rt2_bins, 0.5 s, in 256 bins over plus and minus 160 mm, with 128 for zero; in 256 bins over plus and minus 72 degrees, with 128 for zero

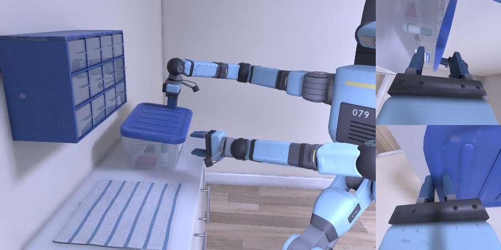R 423 -760 187, 3 -14 -99, 70 71 -8, 21. L 550 -439 131, 39 -92 -5, 5 -4 100, 56. Camera 1261 407 557, -59 -74 -31, -78 62 0

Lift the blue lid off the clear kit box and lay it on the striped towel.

0 121 152 126 127 128 128 254 132 120 128 128 128 128 103
